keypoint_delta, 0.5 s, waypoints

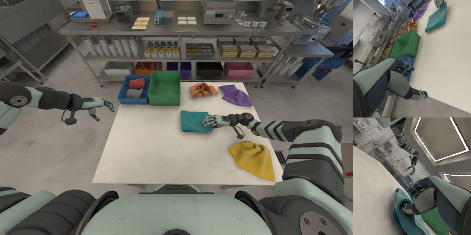R 166 564 318, -72 69 -1, -69 -72 -1, 31, tips 12 16 105, 18 60 105, 4 60 105, -11 61 102. L -335 449 319, 0 100 -1, -66 0 -75, 60, tips 13 -3 105, 18 -75 106, 3 -76 105, -10 -77 103. Base. Head 0 56. Camera 1411, 0 83 56, 100 0 0

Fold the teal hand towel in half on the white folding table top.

R503503500489490500510512501t500508500i500492501m500490500r500490500 L500500500503500503497500497t500500500i500500500m500500499r500500500
